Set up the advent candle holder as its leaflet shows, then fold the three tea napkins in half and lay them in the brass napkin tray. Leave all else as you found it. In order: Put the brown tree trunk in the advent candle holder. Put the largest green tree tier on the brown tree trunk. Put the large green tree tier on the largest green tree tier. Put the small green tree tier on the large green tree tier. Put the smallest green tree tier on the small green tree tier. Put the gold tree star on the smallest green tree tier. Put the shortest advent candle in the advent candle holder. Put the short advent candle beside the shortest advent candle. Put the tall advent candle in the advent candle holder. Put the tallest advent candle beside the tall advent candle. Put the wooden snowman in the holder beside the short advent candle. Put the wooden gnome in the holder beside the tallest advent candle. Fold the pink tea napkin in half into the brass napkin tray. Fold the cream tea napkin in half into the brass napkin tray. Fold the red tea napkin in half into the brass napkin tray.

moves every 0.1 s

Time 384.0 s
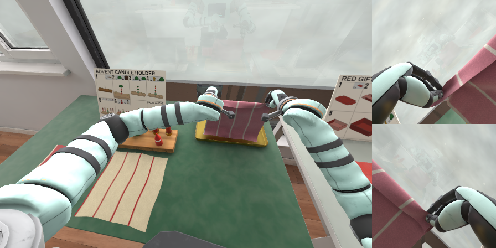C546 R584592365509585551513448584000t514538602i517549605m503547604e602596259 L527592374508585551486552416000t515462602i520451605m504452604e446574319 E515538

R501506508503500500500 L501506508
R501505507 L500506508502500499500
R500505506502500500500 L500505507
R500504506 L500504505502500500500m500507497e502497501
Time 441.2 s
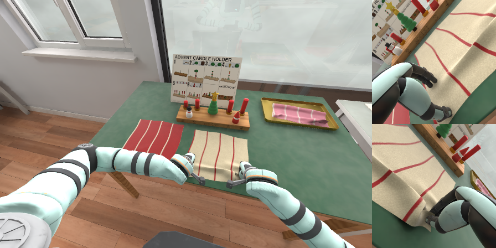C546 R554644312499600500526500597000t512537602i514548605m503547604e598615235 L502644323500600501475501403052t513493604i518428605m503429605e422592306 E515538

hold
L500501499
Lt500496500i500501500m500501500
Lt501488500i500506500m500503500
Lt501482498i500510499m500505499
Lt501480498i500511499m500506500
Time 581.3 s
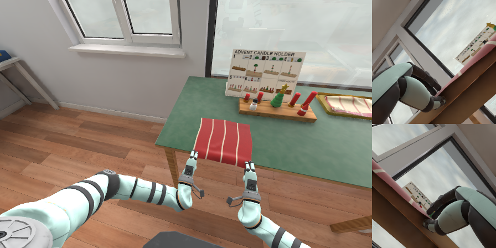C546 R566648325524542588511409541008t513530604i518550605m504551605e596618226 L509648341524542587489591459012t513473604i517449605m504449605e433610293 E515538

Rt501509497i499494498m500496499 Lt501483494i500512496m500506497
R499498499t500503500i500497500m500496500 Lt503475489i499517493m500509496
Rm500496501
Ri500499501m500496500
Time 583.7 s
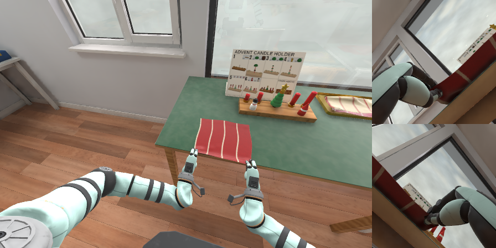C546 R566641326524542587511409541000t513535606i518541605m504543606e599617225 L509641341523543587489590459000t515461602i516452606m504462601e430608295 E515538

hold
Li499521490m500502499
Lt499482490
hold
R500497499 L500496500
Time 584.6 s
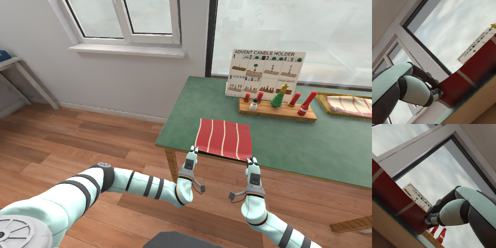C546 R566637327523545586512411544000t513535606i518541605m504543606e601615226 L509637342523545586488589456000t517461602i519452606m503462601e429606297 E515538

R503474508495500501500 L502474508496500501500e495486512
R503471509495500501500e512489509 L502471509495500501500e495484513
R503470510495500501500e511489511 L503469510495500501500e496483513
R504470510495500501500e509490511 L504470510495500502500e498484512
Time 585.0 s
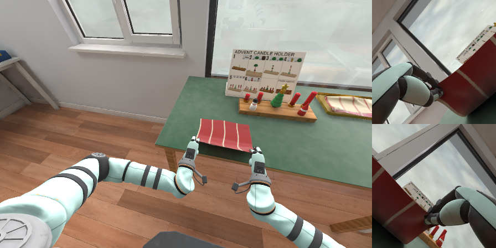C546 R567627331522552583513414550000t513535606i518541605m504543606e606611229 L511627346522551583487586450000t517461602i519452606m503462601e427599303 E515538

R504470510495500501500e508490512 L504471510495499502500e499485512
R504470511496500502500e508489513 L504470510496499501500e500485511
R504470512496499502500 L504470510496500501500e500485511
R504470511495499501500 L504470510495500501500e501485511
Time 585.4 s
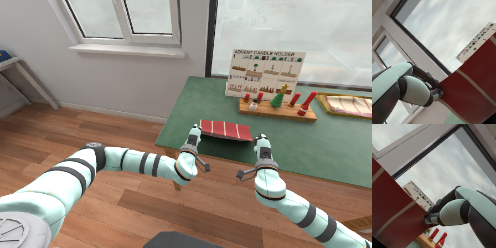C546 R569614336520558579515419556000t513535606i518541605m504543606e609606235 L512615351520558579485581444000t517461602i519452606m503462601e426592308 E515538

R505471511495500501500 L504470510495499501500e502485510
R505470511496500501500 L504470510496499501500e504484510
R504470510496499501500 L504471509496499501500e504484510
R505470510495499501500 L504471509495499501500e505485509
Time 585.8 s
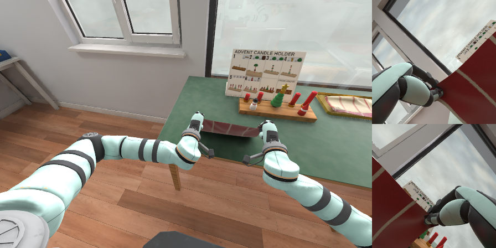C546 R572600342518565574516424563000t513535606i518541605m504543606e612600241 L515601356518565574484576437000t517461602i519453606m503462601e428585312 E515538

R506470509495500501500 L506469508496500501500e506485509
R507470507496500501500 L507469506496500501500e508485509
R508469506497499501500 L507470504496499501500e511487508
R509469504497499501500 L508470502497499501500e513488507
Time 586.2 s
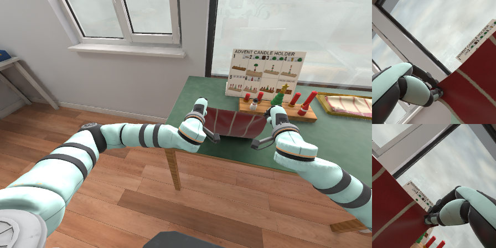C546 R575588345517570570516428568000t512536605i518541605m504543606e615592247 L518588359517570569484571432000t517461602i519453606m504462601e431579316 E515538

R509470503496499501500 L509470500497499501500e514489507
R510470502496499500500 L509470500497499500500e516489507
R510469502497499500500 L509470500496499500500e516488506
R509471502497499501500 L508471500497499501500e516488505
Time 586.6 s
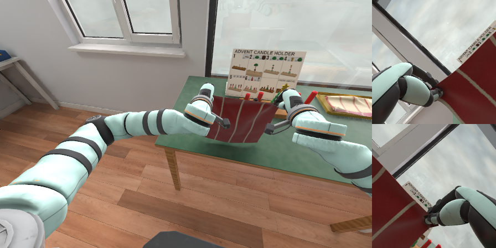C546 R579575347515574566516432572000t512536605i518541605m504543606e619582250 L522575359515574566484567428000t517461602i519453606m504462601e438574318 E515538

R508475502497499501500 L507475500498499501500e514489505
R506480501 L505480500498499500500e512491504
R504484501499500500500t504530485 L504485500
R502489500499500500500 L502490499499500500500
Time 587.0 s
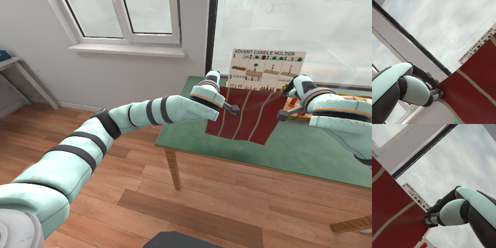C546 R582566348513576564516435574000t512536605i518541605m504543606e621576252 L525567360514576563484565426000t517461602i519453606m504462601e443570320 E515538

R500494499 L500494499
hold
hold
hold
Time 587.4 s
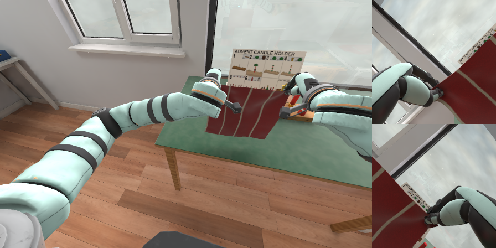C546 R583565348513576563516435575000t512536605i518541605m504543606e621575252 L525565360513577563484564425000t517461602i519453606m504462601e444569320 E515538

hold
hold
R499499499 L498498499
hold
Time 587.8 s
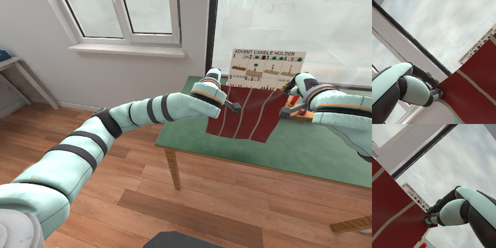C546 R583565348513576563516435575000t512536605i519541605m504543606e621575252 L525565360513576563484564425000t517461602i519453606m504462601e444569320 E515538

hold
hold
hold
B500499500
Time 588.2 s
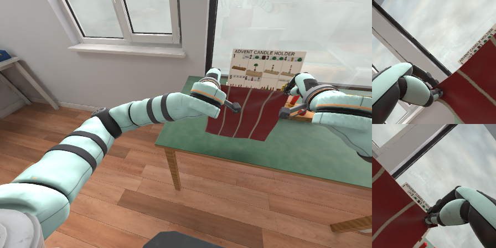C546 R583566348513576563516435575000t512536605i519541605m504543606e621575252 L525565360513576563484564425000t517461602i519453606m504462601e444569320 E515538

B501494500
B503488499
L502499499 B505481499
B507474498
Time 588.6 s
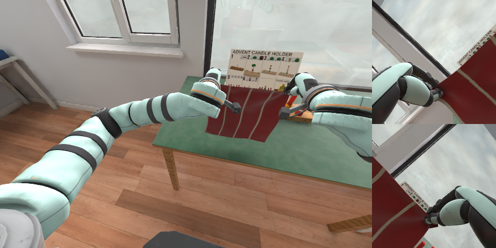C546 R583565348514576563515435575000t512536605i519541605m504543606e624575252 L525565360514576563484565425000t517461602i519453606m504462601e446569320 E515538

B508467498
B509461498
B511456497
B512451496
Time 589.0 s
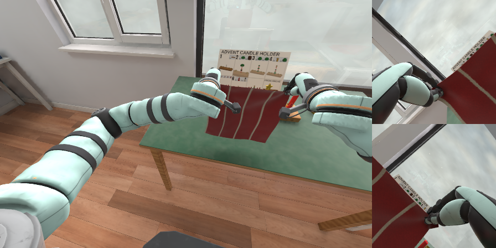C546 R583566348514576563516435575000t512536605i519541605m504543606e625575252 L525566360514576563484564425000t517461602i519453606m504462601e447569320 E515538

B513446496
B514442496
B515438496
B515436496
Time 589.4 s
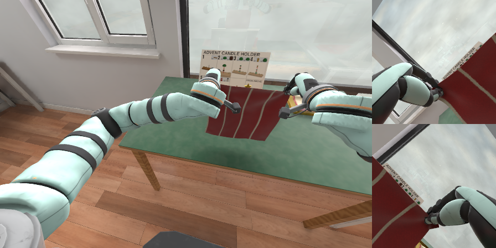C546 R583565348514576563516435575000t512536605i519541605m504543606e622575252 L525566360514576563484564425000t517461602i519453606m504462601e444569320 E515538

B516434496
B516432496
B516432496
B517432495
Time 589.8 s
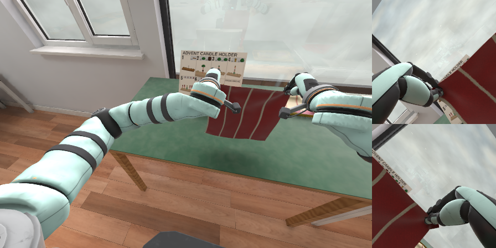C546 R583566348513576563516435575000t512536605i519541605m504543606e621575252 L525566360513576563484564425000t517461602i519453606m504462601e443569320 E515538

B517433495
B515435496
B515437496
R497497498500500500500 B515440496
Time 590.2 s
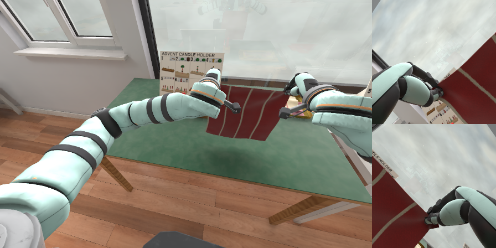C546 R583566348513576563516435575000t512536605i519541605m504543606e621575252 L525566360513576563484564425000t517461602i519453606m504462601e443569320 E515538

R498498499 B514443496
B512448497
B511452497
B510457497
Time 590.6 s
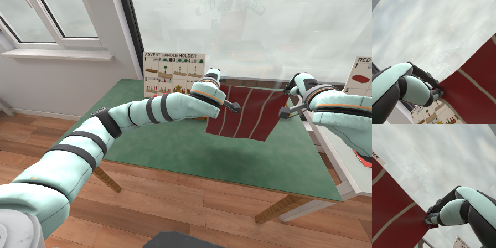C546 R582566348513576563516436575000t512536605i519541605m504543606e621575252 L524566360513576563484564425000t517461602i519453606m504462601e443569320 E515538

B509464497
B508470498
B506476499
B504483499
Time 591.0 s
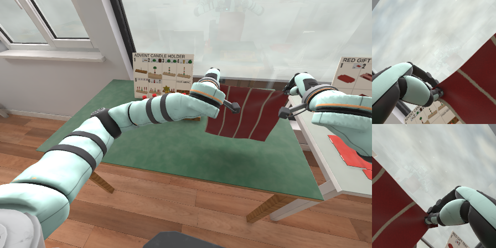C546 R582566348513576563516436575000t512536605i519541605m504543606e620575253 L524566360513576563484564425000t517461602i519453606m504462601e442569320 E515538

B502490499
B502496500
B507498500
B517496499
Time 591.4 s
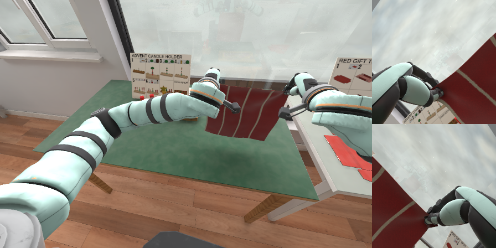C546 R582565348513576563516435575000t512536605i519541605m504543606e621575254 L524565360513576563484565425000t517461602i519453606m504462601e443569321 E515538

B528493499
B539491499
B547489498
B552488497
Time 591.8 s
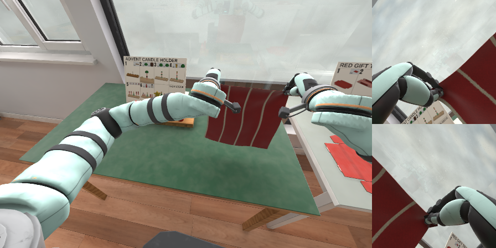C546 R583566348513576563516435575000t512536605i519541605m504543606e621575253 L525566361513576563484564425000t517461602i519453606m504462601e444569321 E515538

B555487498
B556487498
B554487498
B550488498
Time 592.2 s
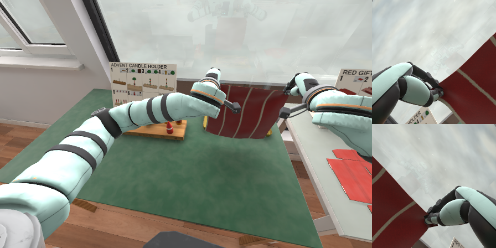C546 R583566348513576563516436575000t512536605i519541605m504543606e621575252 L525566360513577563484564425000t517461602i519453606m504462601e443569320 E515538

B543490498
B535492498
B525494499
B513497499
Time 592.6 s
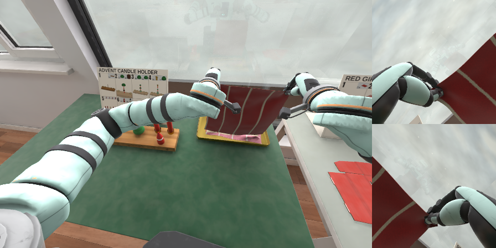C546 R582566347513577563516436575000t512536605i519541605m504543606e621575252 L524566359513577563484564425000t517461602i519453606m504462601e443569319 E515538

hold
hold
hold
hold
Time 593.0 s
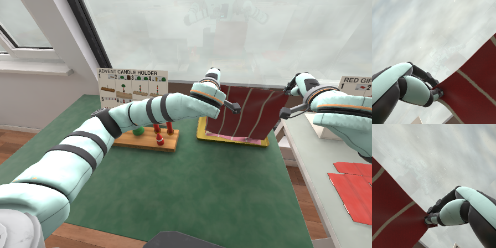C546 R583565347513576563516435575000t512536605i519541605m504543606e622575253 L525565360514576563484565425000t517461602i519453606m504462601e444570321 E515538

hold
hold
hold
hold
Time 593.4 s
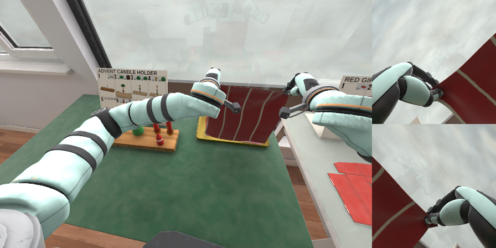C546 R583566348513576563516436575000t512536605i519541605m504543606e621575252 L525566360513577563484564425000t517461602i519453606m504462601e443569320 E515538

hold
hold
hold
hold
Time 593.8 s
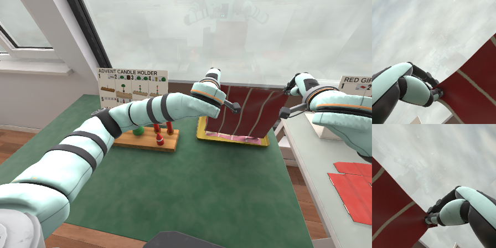C546 R583566348513576563516435575000t512536605i519541605m504543606e621575252 L525566360513576563484564425000t517461602i519453606m504462601e443569320 E515538

hold
hold
hold
hold
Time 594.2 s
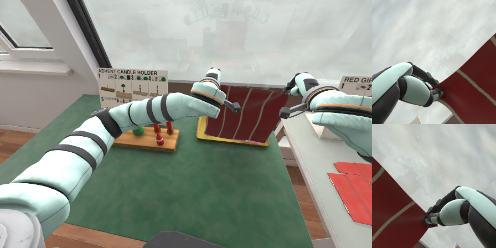C546 R583566348513576563516435575000t512536605i519541605m504543606e621575252 L525566360513576563484564425000t517461602i519453606m504462601e443569320 E515538

hold
hold
hold
hold
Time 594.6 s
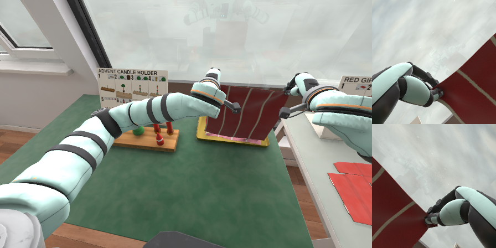C546 R583566348513576563516435575000t512536605i519541605m504543606e621575252 L525566360513576563484564425000t517461602i519453606m504462601e443569320 E515538

hold
hold
hold
hold
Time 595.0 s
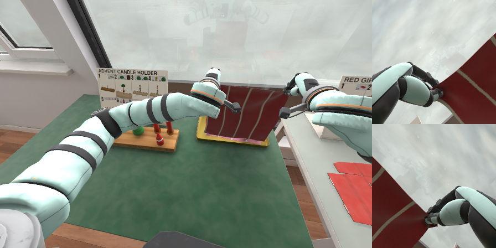C546 R583566348513576563516435575000t512536605i519541605m504543606e621575252 L525566360513576563484564425000t517461602i519453606m504462601e443569320 E515538

hold
hold
hold
hold
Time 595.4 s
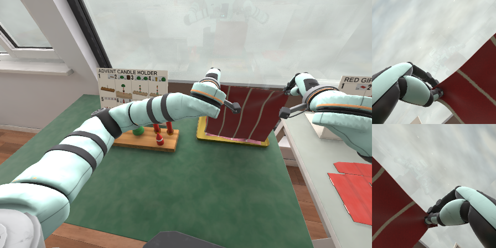C546 R583566348513576563516435575000t512536605i519541605m504543606e621575252 L525566360513576563484564425000t517461602i519453606m504462601e443569320 E515538

hold
hold
hold
hold
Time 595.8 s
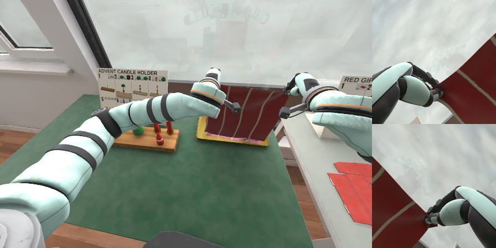C546 R583566348513576563516435575000t512536605i519541605m504543606e621575252 L525566360513576563484564425000t517461602i519453606m504462601e443569320 E515538

hold
hold
hold
hold
R499499501 L499499501
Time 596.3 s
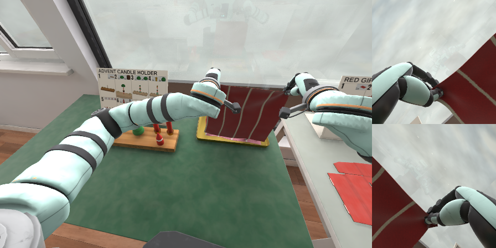C546 R583566348513576563516435575000t512536605i519541605m504543606e621575252 L525566360513576563484564425000t517461602i519453606m504462601e443569320 E515538

R499499503 L499500503499499500500
R500499506499499500500 L500500505
R501500508 L500501507499499500500
R501502509499499500500 L500505508499498500500
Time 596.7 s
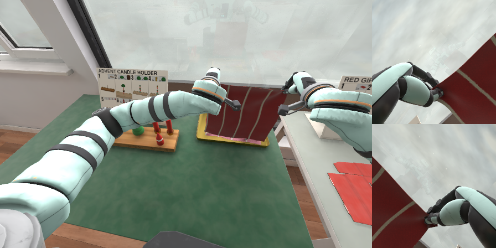C546 R583566351513577562515436576000t512536605i519541605m504543606e621575254 L525567363512577562485563424000t517461602i519453606m504462601e444569320 E515538

R500504510499498500500 L500508507
R500507509 L500510506
R500509507 L500510506
R501510507 L500509507
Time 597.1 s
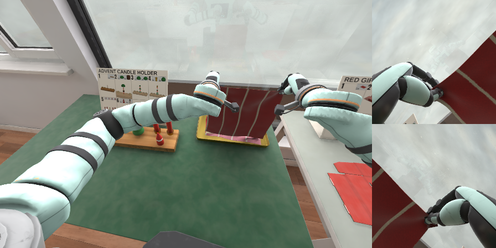C546 R584571355512578562514437577000t512536605i519541605m504543606e619576255 L526572367511578562486563424000t517461602i519453606m504462601e444570320 E515538

R501509508 L501508509500499500500
R501507509 L501507510
R501507510 L501507509e500496501
R500507510 L500507509
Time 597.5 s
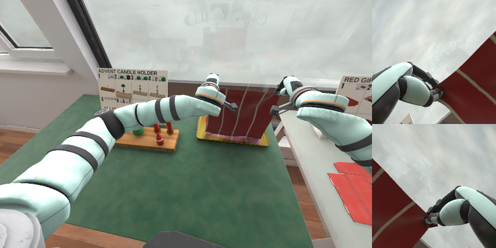C546 R584575360511578562514437577000t512536605i519541605m504543606e618578256 L526576371511578562487563423000t517461602i519453606m504462601e445570320 E515538

R500508509 L500507510
R501508509 L500508509
R501507509501499500500 L501507508501501500500
R501507509 L501508509
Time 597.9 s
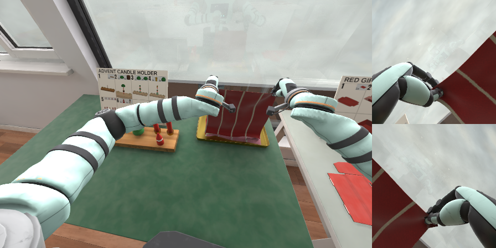C546 R585579364511577562513437576000t512536605i519541605m504543606e616579258 L527580375511577562486563424000t517461602i519453606m504462601e445570320 E515538

R501508509501500500500 L500508509
R501508509 L501507509501500499500
R500508509 L501507509
R501508509501500500500 L500508509
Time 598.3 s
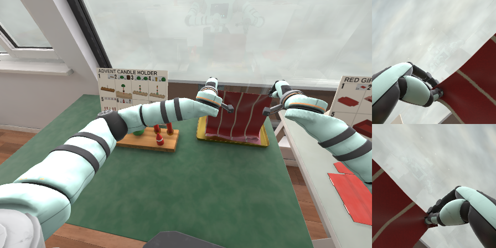C546 R586584370511577563513436576000t512536605i519540605m504543606e613581260 L528584381511577563487564425000t517461602i519453606m504462601e446571320 E515538

R501508509 L500509508
R500509509 L500508508501500500500e504498501
R501508509 L500508508
R501508508e494500506 L501508509
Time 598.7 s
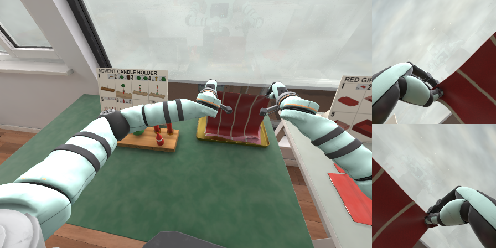C546 R587588374511577563513436575000t512536605i519540605m504543606e611582262 L528588384511576564487565425000t517461602i519453606m504462601e447571320 E515538

R501508508501500500500e494500506 L501508508
R501508509e493502506 L500508508
R500508509e492502507 L500508508501500500500
R500508508501500499500e492502507 L500508509
